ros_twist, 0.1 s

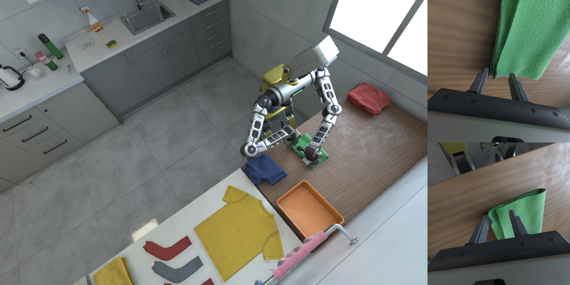R 265 -101 39, 8 34 -94, 5 94 34, 45. L 444 -109 40, 11 29 -95, 5 95 30, 45. Base. Camera 662 -808 1345, -49 17 -86, 54 83 -14

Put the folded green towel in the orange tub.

right_twist: {linear: {x: 0.010, y: 0.006, z: 0.066}, angular: {x: -0.27, y: 0.03, z: 0.00}}
right_gripper: {position: 0.045}
left_twist: {linear: {x: 0.001, y: 0.002, z: 0.066}, angular: {x: -0.19, y: 0.05, z: 0.00}}
left_gripper: {position: 0.045}
cmd_vel: {linear: {x: 0.000, y: 0.000}, angular: {z: 0.00}}
